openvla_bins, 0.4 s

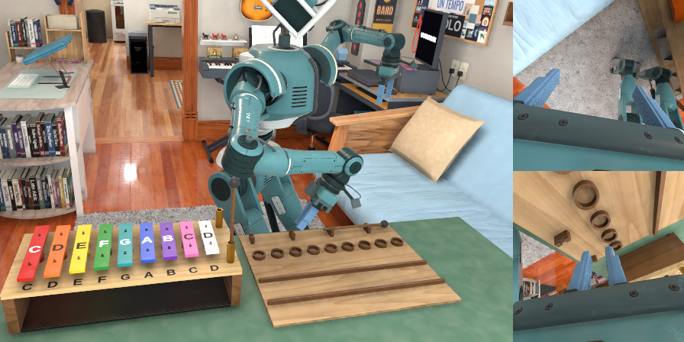R 121 141 1201, -57 80 20, 3 26 -96, 22. L 490 -283 1702, -6 91 41, -51 32 -80, 110. Base. Camera 704, 6 -91 -41

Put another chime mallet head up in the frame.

151 135 147 150 86 147 50 128 128 128 128 128 128 255 128 128 128
